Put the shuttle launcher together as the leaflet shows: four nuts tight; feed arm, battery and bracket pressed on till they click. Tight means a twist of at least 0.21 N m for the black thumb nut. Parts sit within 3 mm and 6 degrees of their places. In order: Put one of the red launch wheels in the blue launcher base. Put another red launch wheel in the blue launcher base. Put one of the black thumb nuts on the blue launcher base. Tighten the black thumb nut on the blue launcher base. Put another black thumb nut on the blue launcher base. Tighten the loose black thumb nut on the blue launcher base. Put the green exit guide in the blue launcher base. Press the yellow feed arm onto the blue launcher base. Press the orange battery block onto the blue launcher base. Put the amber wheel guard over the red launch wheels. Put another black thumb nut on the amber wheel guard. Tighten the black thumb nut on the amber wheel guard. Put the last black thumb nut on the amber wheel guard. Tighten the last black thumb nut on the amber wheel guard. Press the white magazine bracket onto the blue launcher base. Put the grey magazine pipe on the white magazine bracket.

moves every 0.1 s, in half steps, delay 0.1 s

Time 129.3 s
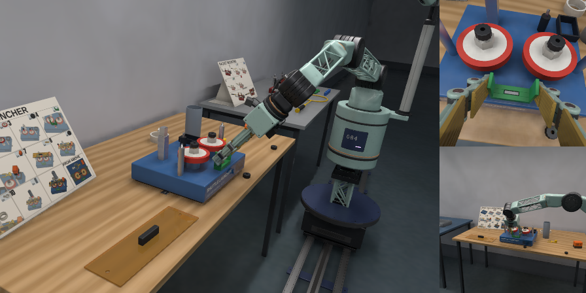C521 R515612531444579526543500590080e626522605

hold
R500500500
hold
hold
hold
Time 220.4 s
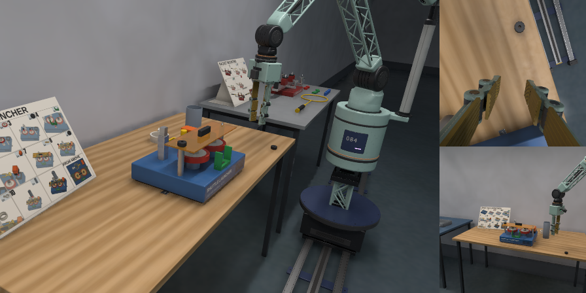C521 R550600615500600499563500423048e623438666

R523518516503430499500
R525520517501430498500
R525520517500430500500
R524520519500430500500
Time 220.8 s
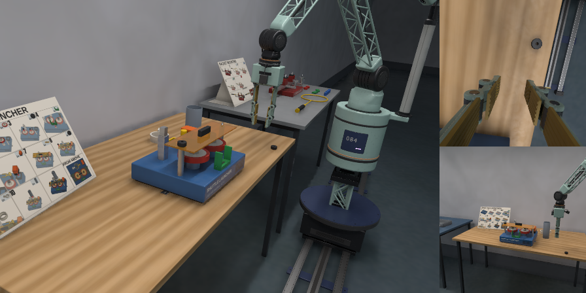C521 R555604618500600500591500458048e624437667

R523518516500430500500
R522518518501430498500
R523518516501430498500
R523518516500430500500
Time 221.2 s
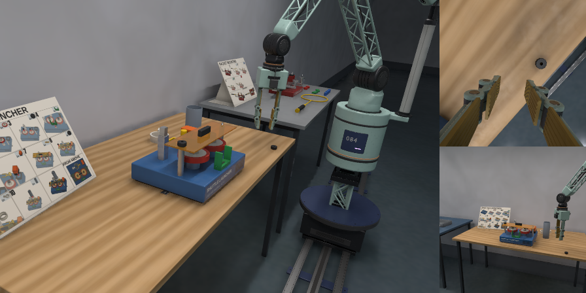C521 R560608622500600500599500515048e625436667

R525518517500430500500
R524518519500430500500
R522518518500430500500
R523518516500430500500
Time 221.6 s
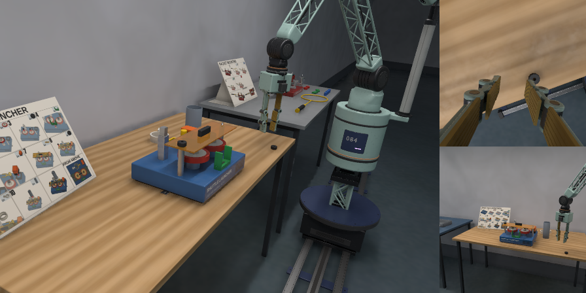C521 R565612625500600500578500562048e626435668

R525518517503430499500
R523518516502430501500
R525518517500430500500
R523518516500432500500
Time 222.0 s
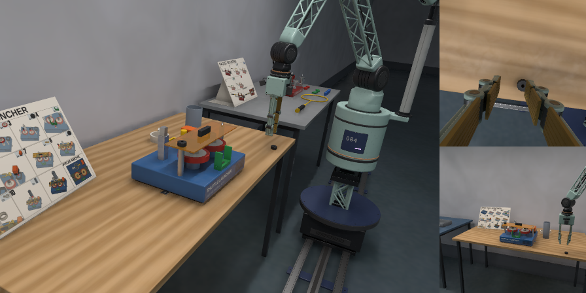C521 R570616629500600500537500593048e626435668

R523518516501436498500
R518514513501444498500
R516512513501456498500
R512508508500470500500
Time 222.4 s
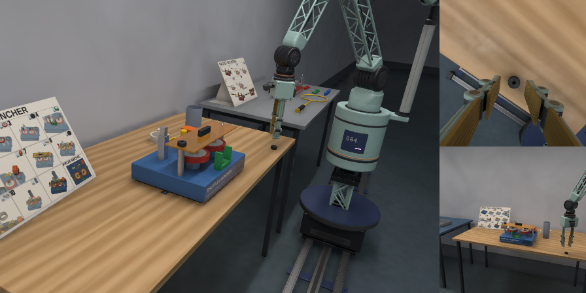C521 R575620632500600500491500600048e626435668

R507506504500480500500
hold
hold
hold
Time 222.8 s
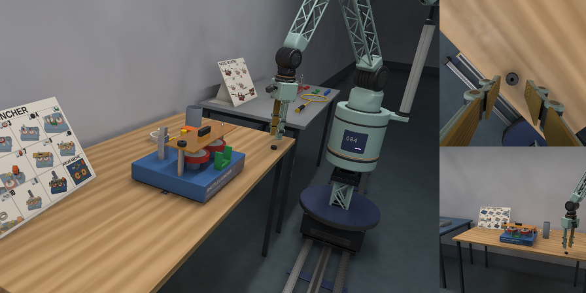C521 R576621633500600500475500597048e626435668

R500506500
R500514500
R500526500
R502534501
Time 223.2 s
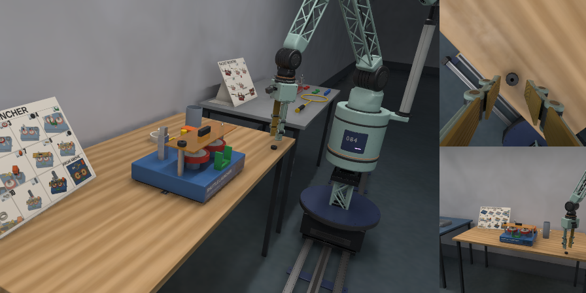C521 R576622633500600500475500597048e625436668

R503542499
R501542498
R501534498
R500526500
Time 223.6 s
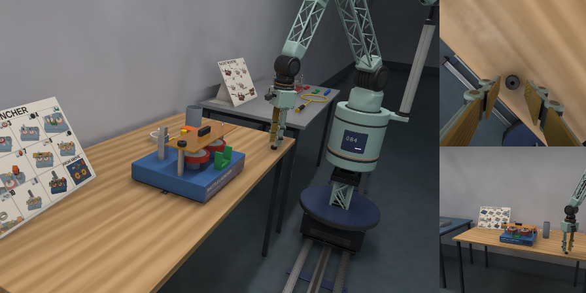C521 R577630633500600500475500597048e621441664

R500516500
R500510500500500500460
R500504500500500500460
R500502500500500500460
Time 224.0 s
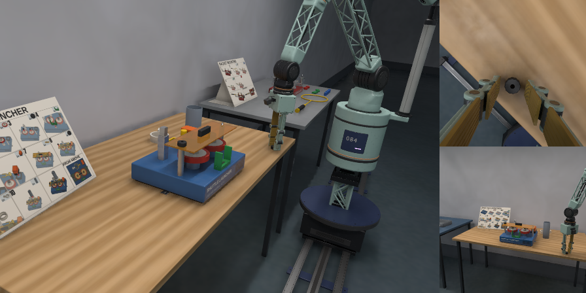C521 R577634633500600500475500597047e618444663

R500500500500500500465
hold
hold
hold
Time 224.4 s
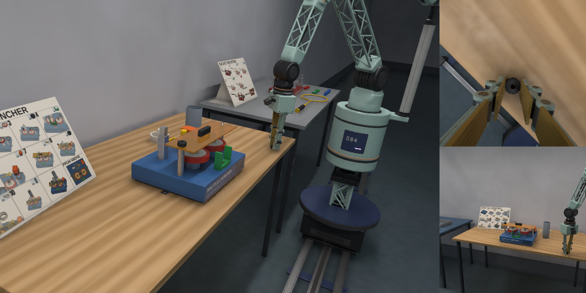C521 R577635633500600500475500597028e618444662

hold
R500492500
R498482499
R492466494
R483454485500498500500
R468440470500496500500
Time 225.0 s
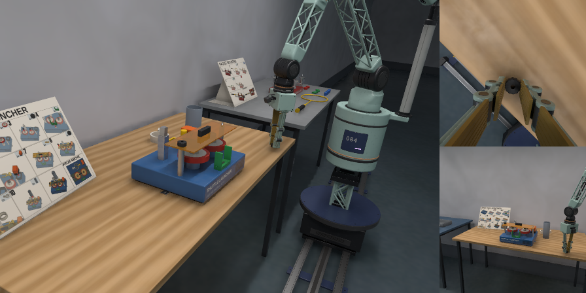C521 R576631632500600500475500597028e620441664

R453436456500496500500
R436434441501496498500
R423436430500494500500
R415438424500492500500
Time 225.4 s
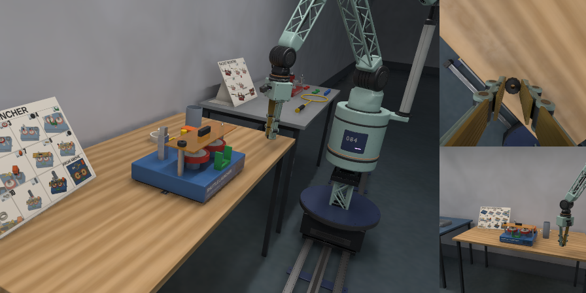C521 R567618624500600500473500596028e624438665

R413440420499494502500
R411440419498494504500
R411442419498494504500
R412440422496492503500
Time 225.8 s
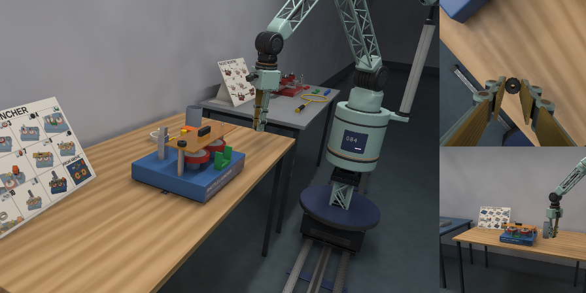C521 R552606610502600501469499595028e620443660

R411444419496492503500
R411446419496494503500
R410450417498494504500
R415462424498494504500
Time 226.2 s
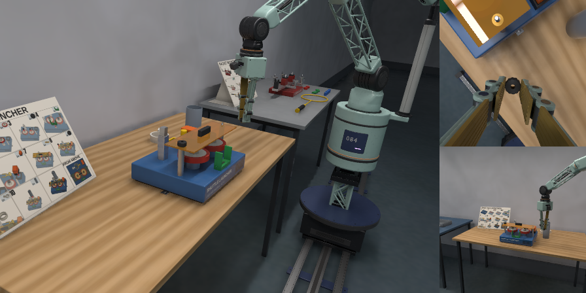C521 R531592592502600501463500593028e613453654

R423476430498494504500
R438492444
R454502459496496503500
R472508475
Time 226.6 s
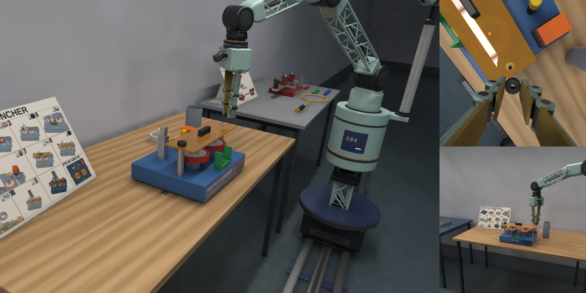C521 R516585577502600502460499592028e604469646

R485510486
hold
R498502499
hold
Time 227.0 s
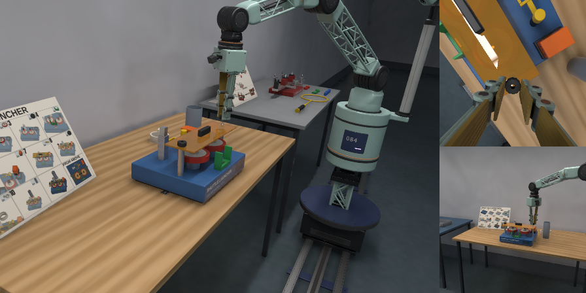C521 R512587574501600501459500591028e602474644

hold
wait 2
R500502500
R498506499
R498510499
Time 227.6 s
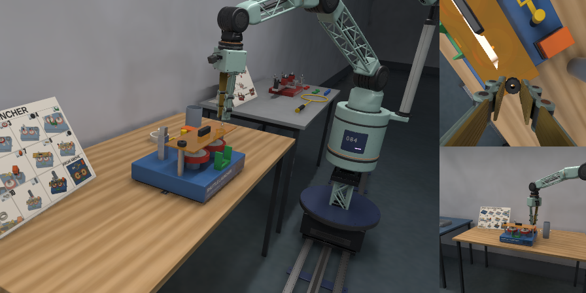C521 R512587574500600500459500591028e602474644

R499512497
R501512498
R500512500
R500514500
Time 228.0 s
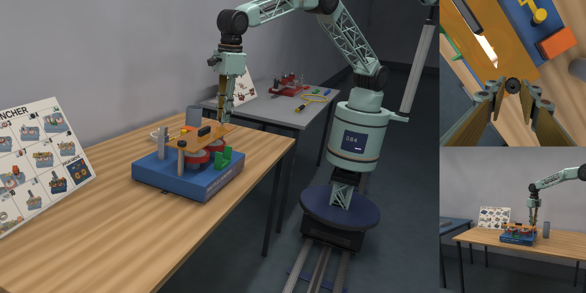C521 R511590574500600500459500591028e601475643

R500512500
R500516500
R500514500
R498500499
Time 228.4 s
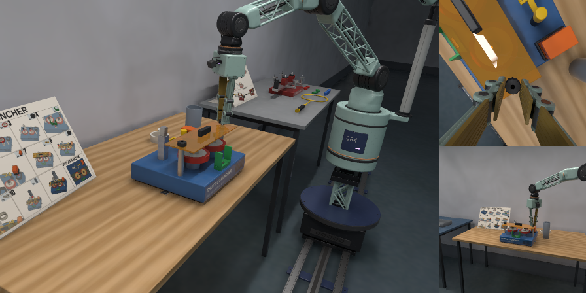C521 R511591574500600500459500591028e601475643

hold
hold
hold
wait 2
R499500497499534502500
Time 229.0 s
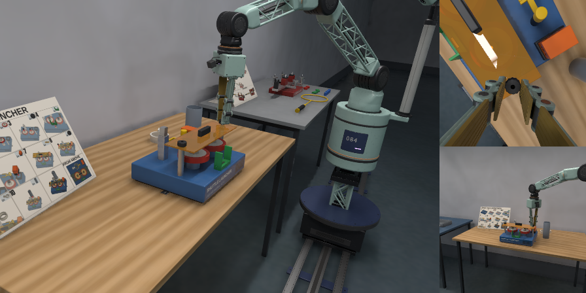C521 R511591574501600500459500591028e601475643

R499500497499568502500
R499500497499584502500
R499500497500586500500
R499500497500586500500
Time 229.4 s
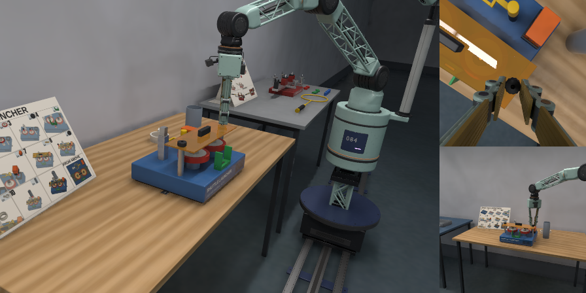C521 R511591574500600500504500600028e601475643

R498500499500584500500
R498500499502584501500
R498500499502586501500
R500500500500586500500
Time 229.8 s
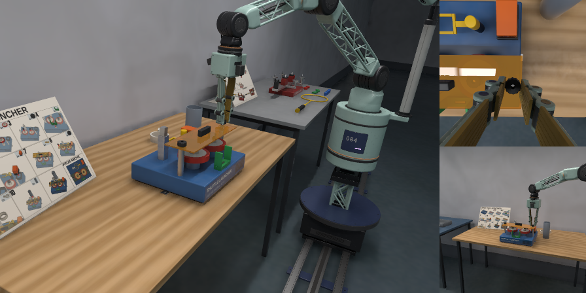C521 R511591573500600500561500579028e601475643

R500500500500586500500
R500500500500584500500
R500500500502584501500
R500500500500582500500
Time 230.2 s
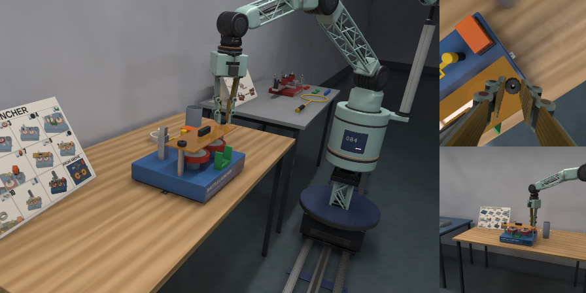C521 R511591573500600500596500528028e601475643

R502500501500584500500
R502500501500584500500
R502500501500584500500
R502500501500584500500
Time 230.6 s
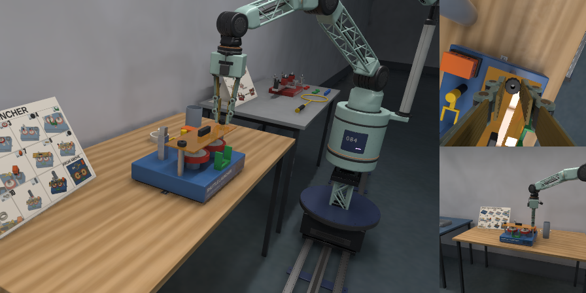C521 R511591573500600500595500468028e601475643

R502500501500584500500
R502500501502584501500
R503500499502584501500
R504500500500584500500
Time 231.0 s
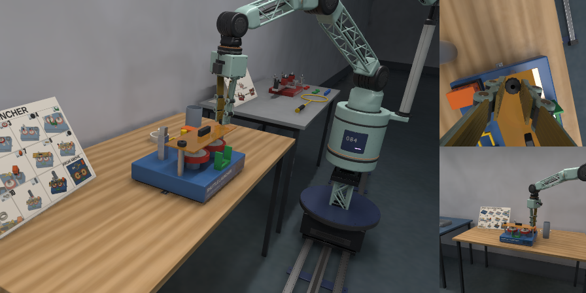C521 R511591574500600500558500419028e601475643

R504500500500584500500
R503500499501584498500
R503500499501584498500
R503500499501584498500
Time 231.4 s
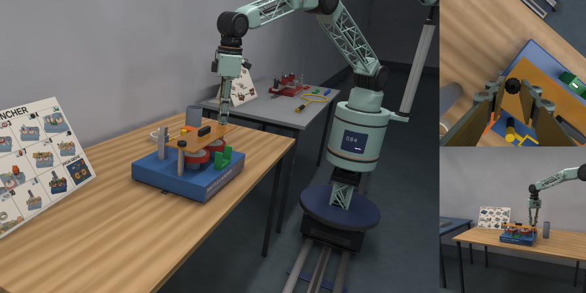C521 R511591574499600500508500400028e601475643

R504500497500584500500
R504500497500584500500
R504500497500582500500
R504500497500584500500
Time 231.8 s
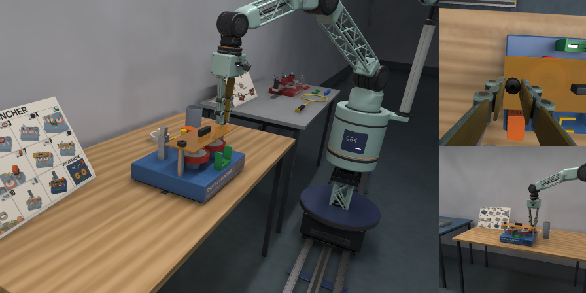C521 R511591574500600501442500418028e601475643

R504500497500584500500
R504500497500584500500
R502500496498572499500
R502500496498550499500
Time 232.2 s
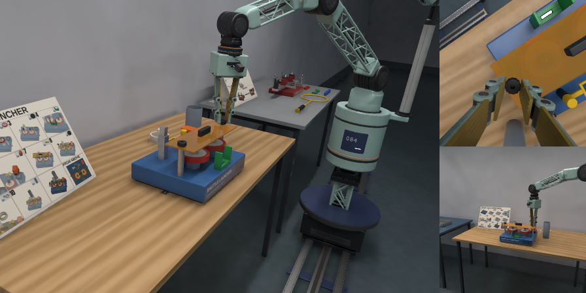C521 R511591574500600501406500466028e601475643

R502500496498534499500
R502500496500528500500
R502500496498526499500
R502500496497526501500
